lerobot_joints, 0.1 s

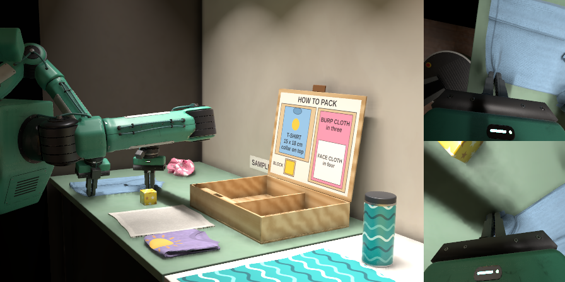R joints 96 43 -105 103 -88 79 -141, 580 -207 15, -1 -1 -100, -36 93 0, 5. L joints 124 -10 -128 108 110 -59 154, 446 -46 16, 17 26 -95, 82 -58 0, 6. Torso joints 507. Base. Camera -1046 -1240 493, 89 43 -15, 43 -90 0
{"right_j1.pos": 96.4, "right_j2.pos": 42.6, "right_j3.pos": -104.7, "right_j4.pos": 102.8, "right_j5.pos": -87.6, "right_j6.pos": 79.3, "right_j7.pos": -141.5, "right_grip.pos": 4, "left_j1.pos": 124.5, "left_j2.pos": -10.1, "left_j3.pos": -128.0, "left_j4.pos": 107.8, "left_j5.pos": 109.6, "left_j6.pos": -59.1, "left_j7.pos": 154.1, "left_grip.pos": 5, "t1.pos": 506.5, "forward.pos": 0.0, "left.pos": 0.0, "turn_left.pos": 0.0}

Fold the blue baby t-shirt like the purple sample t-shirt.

{"right_j1.pos": 96.2, "right_j2.pos": 42.6, "right_j3.pos": -104.9, "right_j4.pos": 102.7, "right_j5.pos": -87.7, "right_j6.pos": 79.2, "right_j7.pos": -141.5, "right_grip.pos": 6, "left_j1.pos": 124.3, "left_j2.pos": -10.2, "left_j3.pos": -128.2, "left_j4.pos": 107.8, "left_j5.pos": 109.4, "left_j6.pos": -59.0, "left_j7.pos": 154.2, "left_grip.pos": 1, "t1.pos": 506.0, "forward.pos": -0.1, "left.pos": -0.1, "turn_left.pos": 0.0}
